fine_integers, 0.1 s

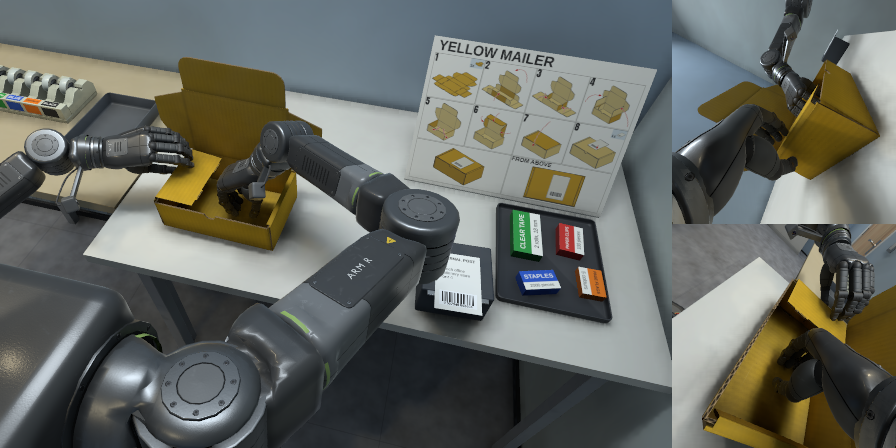R 497 -37 17, 0 -2 -100, 4 100 -2, 21, tips 15 28 124, 21 63 125, 4 65 125, -13 66 122, -28 68 109. L 533 105 76, 54 -52 -66, 1 79 -62, 36, tips 15 -22 124, 20 -74 126, 4 -72 126, -12 -72 122, -28 -74 109. Base. Camera -53 -335 712, 63 12 -77, 22 -97 3
49658,-3702,1713,583,31396,-318,2120,1473,2786,12388,2079,6263,12457,378,6548,12468,-1284,6622,12172,-2788,6810,10922,53290,10534,7593,-2345,24480,-8488,3560,1507,-2235,12442,2025,-7414,12561,389,-7178,12555,-1212,-7163,12178,-2751,-7380,10947,0,0,0

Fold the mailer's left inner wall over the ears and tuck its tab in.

49567,-3837,1182,557,31410,-470,2525,1474,2777,12386,2077,7016,12660,372,6613,12500,-1285,6691,12178,-2797,6843,10920,53314,9886,6352,-1816,24568,-6165,3530,1509,-2248,12443,2188,-7371,12619,397,-7158,12474,-1215,-7233,12181,-2742,-7440,10947,1,-3,0
